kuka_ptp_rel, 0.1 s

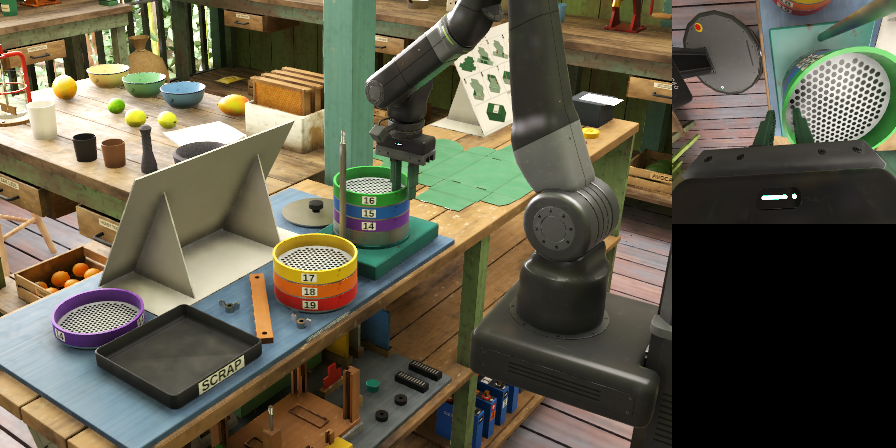R joints 10 26 104 0 50 84, 434 -130 164, 0 0 -100, 100 -7 0, 24. Torso joints 528. Camera -261 1218 796, 49 -77 -42, -84 -54 0

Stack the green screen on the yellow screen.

GRIP(0.5)
